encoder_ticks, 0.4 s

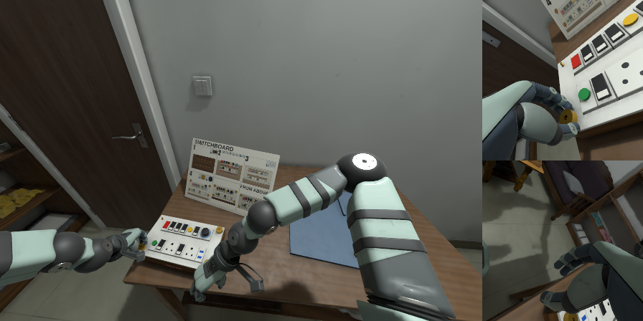R joints 113 29 67 132 31 -4 -82, 300 17 880, -1 0 -100, -12 99 0, 35, tips 13 16 105, 20 63 106, 5 63 105, -8 34 55. L joints 139 31 12 123 16 21 -25, 488 239 847, 0 -1 -100, -100 8 0, 21, tips 13 -28 104, 20 -59 105, 5 -63 106, -9 -34 55. Torso joints 663. Base. Camera 139 -22 1412, 78 -21 -59, -26 -97 0
3335,2376,2812,3554,2403,2002,1112,35,13,16,105,20,63,106,5,63,105,-8,34,55,3624,2397,2182,3450,2227,2283,1763,21,13,-28,104,20,-59,105,5,-63,106,-9,-34,55,663,0,0,2048

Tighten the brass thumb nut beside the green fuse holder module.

3334,2377,2811,3552,2403,2001,1109,35,13,16,105,20,63,106,5,63,105,-8,34,55,3597,2438,2067,3280,1921,1883,1197,14,13,-34,104,19,-56,105,5,-61,105,-9,-34,55,663,0,0,2048
